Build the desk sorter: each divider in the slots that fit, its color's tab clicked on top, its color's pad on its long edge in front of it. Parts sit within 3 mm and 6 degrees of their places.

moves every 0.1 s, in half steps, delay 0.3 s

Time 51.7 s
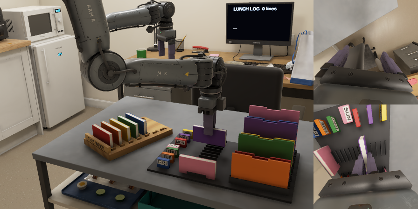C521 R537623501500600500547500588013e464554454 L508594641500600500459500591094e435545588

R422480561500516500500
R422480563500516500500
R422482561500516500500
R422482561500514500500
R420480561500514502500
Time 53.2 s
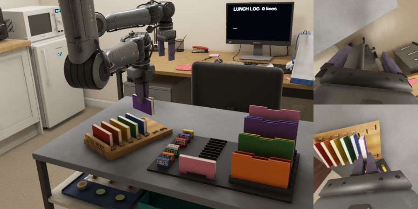C521 R482611543500600500577500564013e454555457 L508594641500600500459500591094e435545588

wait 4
R500510500
R500524500
R500540500
R498550502
R498552500
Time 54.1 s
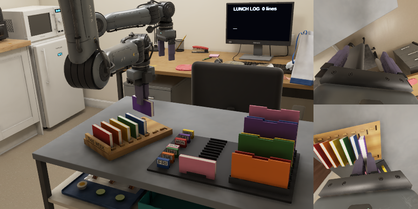C521 R482612543500600500576500564013e454555457 L508594641500600500459500591094e435545588

R500546500
R502532500e512500504
R500518502500500500512
R500508500
R498504500
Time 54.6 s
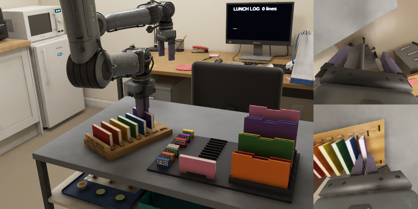C521 R482626543500600500576500564013e455555458 L508594641500600500459500591094e435545588

hold
hold
hold
hold
R500488500
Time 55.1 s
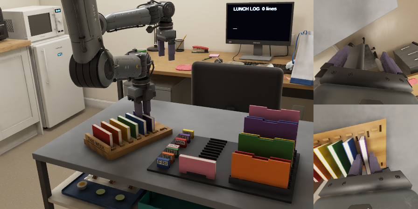C521 R482628543500600500577500564025e456555458 L508594641500600500459500591094e435545588

R500474498
R502464492
R509460484500498500500
R521468463500494500500
R532480439500490500500
R541490420498488500500
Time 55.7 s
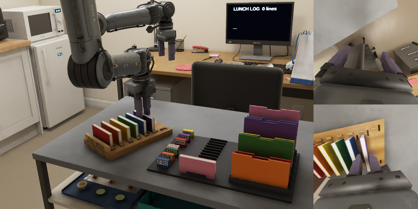C521 R482623543500600500576500564025e455555457 L508594641500600500459500591094e435545588

R547496410498486500500
R552498406500486500500
R552500406500486500500
R550500406500484500500
R550500408500484500500
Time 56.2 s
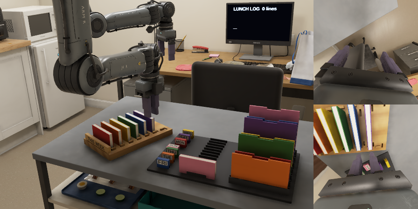C521 R491618525500600500570500571025e449555446 L508594641500600500459500591094e435545588

R550500406498486500500
R552500406498486500500
R552500406500486500500
R550502408500486500500
R549504410498486500500e509504524
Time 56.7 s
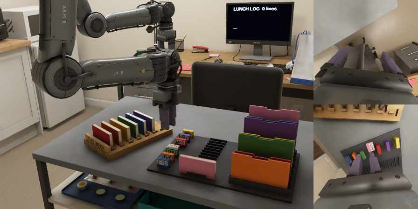C521 R505618499500600500559500581025e438553441 L508594641500600500459500591094e435545588

R547508416498486500500e521504519
R539514429500488500500e522504507
R528520447500492500500e520504495
R517520469
R509518486
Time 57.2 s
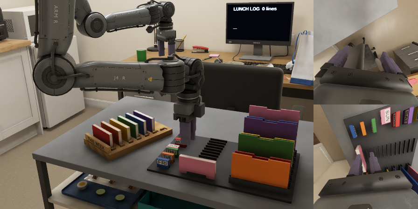C521 R519619474500600500548500588025e437554448 L508594641500600500459500591094e435545588

R502510496
hold
R500500500
hold
hold
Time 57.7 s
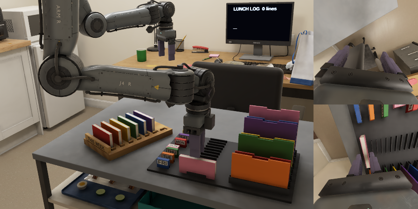C521 R523624466499600500544500590025e440554446 L508594641500600500459500591094e435545588

R500508500
R502518500
R502530500
R500536500500500498484
R500530500
R500518498500500500500
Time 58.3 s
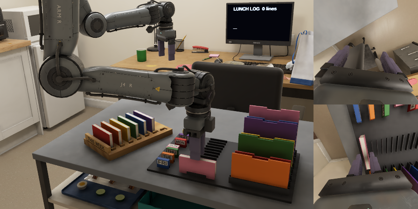C521 R524626466500600500545500589025e441554445 L508594641500600500459500591094e435545588

R500508500
hold
hold
hold
hold
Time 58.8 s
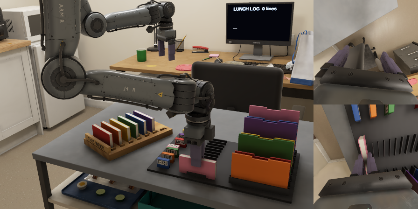C521 R524632466500600500545500590013e443554440 L508594641500600500459500591094e435545588

R500490500
R498476504
R495460514500502500500
R489450530500504500500
R478452555500508500500
R467460577500512500500
R463468589500514500500
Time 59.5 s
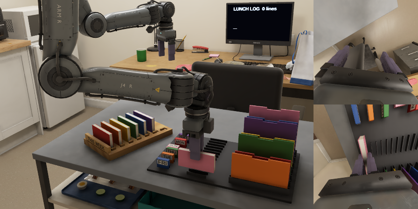C521 R523625468500600500546500589013e441554443 L508594641500600500459500591094e435545588

R460474595500514500500
R460476597500514500500
R462476597500514500500
R462478597500514500500
R460478597502514500500e525506523
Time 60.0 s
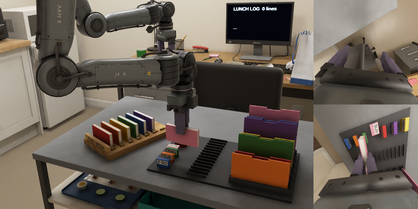C521 R513616491500600499556500583013e437554445 L508594641500600500459500591094e435545588

R458478596502514502500e525506531
R460478599502514502500e531504533
R460484599500514500500e535502537
R460488599500514500500
R460494595500512500500
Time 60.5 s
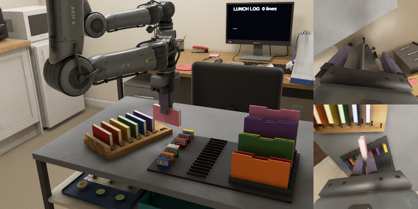C521 R502610517500600500566500575013e444555448 L508594641500600500459500591094e435545588

R463500589502512500500
R469508573502510500500
R476516555500506500500
R487520534500504500500
R495518514
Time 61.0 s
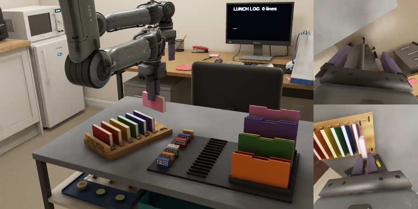C521 R492608543500600500575500566013e454555460 L508594641500600500459500591094e435545588

R498510502
hold
R500500500
hold
hold
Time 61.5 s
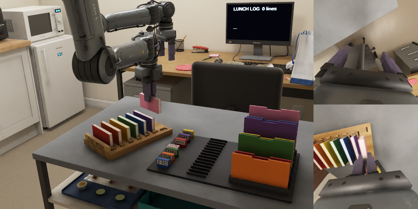C521 R489612549500600499577500564013e457554465 L508594641500600500459500591094e435545588

R500500500
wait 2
R500510500
R500522500
R500538500
R500550500
R500552500
R500546500
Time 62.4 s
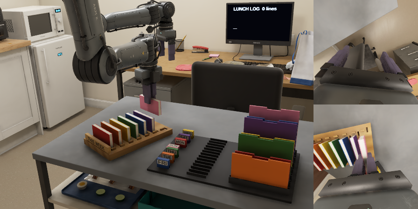C521 R489615549500600499577500564013e458554465 L508594641500600500459500591094e435545588

R500532500
R500520500502500500512
hold
R500502500
hold
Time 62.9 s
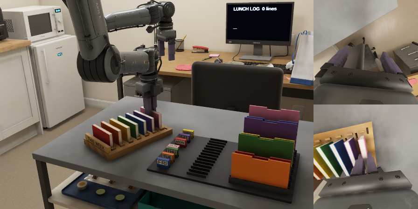C521 R489627549500600499577500564013e460554466 L508594641500600500459500591094e435545588

hold
hold
hold
hold
R500488500
R502476500
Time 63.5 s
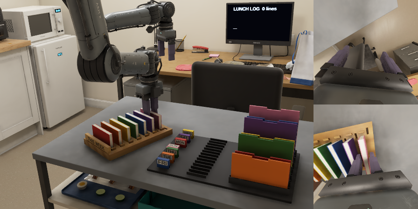C521 R489628549500600500577500564025e460554466 L508594641500600500459500591094e435545588

R508470496
R518468489500498500500
R537468477500496500500
R557472466498494500495
R576474459498492500500
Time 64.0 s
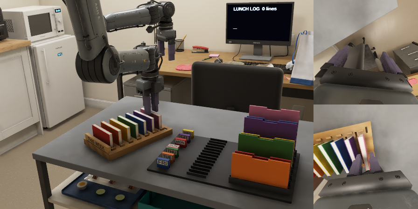C521 R490623549500600500577500564025e459554465 L508594641500600500459500591094e435545588

R586472455500490500500
R588472451500488500500
R588474451500488500500
R590474451500488500500
R590474451500488500500
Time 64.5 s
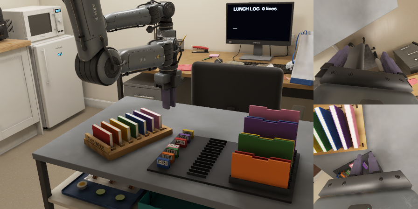C521 R509615538500600500572500570020e460554463 L508594641500600500459500591094e435545588

R588474451498488500500
R588474451498488498500
R590474451500488498500
R590474451500488500500e551486520
R588472451500488500500
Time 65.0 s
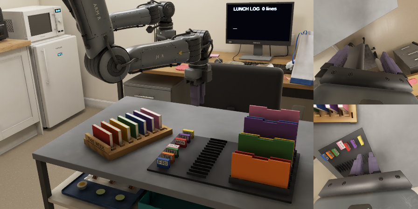C521 R531608526500600500564500577020e465553466 L508594641500600500459500591094e435545588

R590472451500488500500
R588474449500488500500
R588474451500488500500
R586478453498488500500
R582484455498490500500
